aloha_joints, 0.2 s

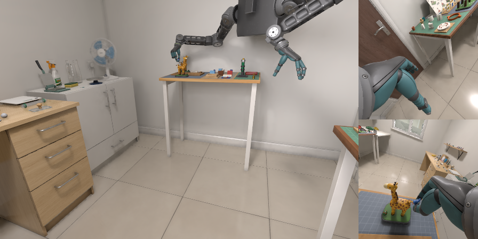R joints -41 50 52 95 101 -76 -46, 320 -590 961, -2 27 -96, 93 35 7, 1, tips 15 35 124, 16 57 126, 6 44 68, -10 41 61. L joints -45 104 7 140 -124 91 -6, 272 409 917, 7 -4 -100, 27 -96 6, 96, tips 15 12 123, 21 -106 124, 4 -106 125, -13 -107 122. Torso joints 405. Base. Camera 1229 984 1063, -47 -81 -34, -86 51 -3
[-0.794, 1.820, 0.121, 2.443, -2.164, 1.581, -0.111, 1.00, 0.015, 0.012, 0.123, 0.021, -0.106, 0.124, 0.004, -0.106, 0.125, -0.013, -0.107, 0.122, -0.714, 0.870, 0.901, 1.652, 1.759, -1.332, -0.796, 0.01, 0.015, 0.035, 0.124, 0.016, 0.057, 0.126, 0.006, 0.044, 0.068, -0.010, 0.041, 0.061, 0.405, 0.000, 0.000, 0.000]

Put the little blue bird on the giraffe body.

[-0.792, 1.819, 0.119, 2.443, -2.164, 1.581, -0.112, 1.00, 0.015, 0.012, 0.123, 0.021, -0.106, 0.124, 0.004, -0.106, 0.125, -0.013, -0.107, 0.122, -0.702, 0.860, 0.896, 1.630, 1.818, -1.359, -0.647, 0.00, 0.016, 0.040, 0.124, 0.017, 0.053, 0.124, 0.006, 0.044, 0.069, -0.010, 0.041, 0.061, 0.405, 0.000, 0.000, 0.000]
